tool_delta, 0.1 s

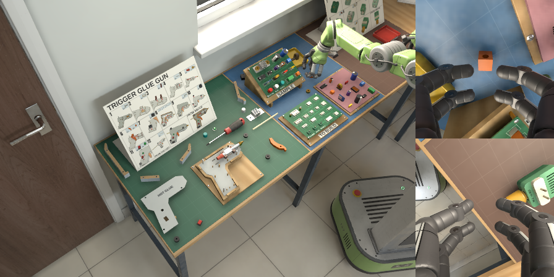R 910 1141 1276, -1 100 10, -12 -10 99, 29, tips 18 -22 146, 18 23 146, -18 22 146, -18 -23 147. L 474 1239 1278, -24 97 -2, 8 0 -100, 26, tips 18 21 130, 18 -21 130, -18 -20 130, -18 21 131. Base. Camera 2009, 0 81 58, 100 0 0

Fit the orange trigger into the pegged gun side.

R500500500500500500501t500500500i500500500m500500500r500500500 L502500509500500500499t500500500i500500500m500500500r500500500 B500500500
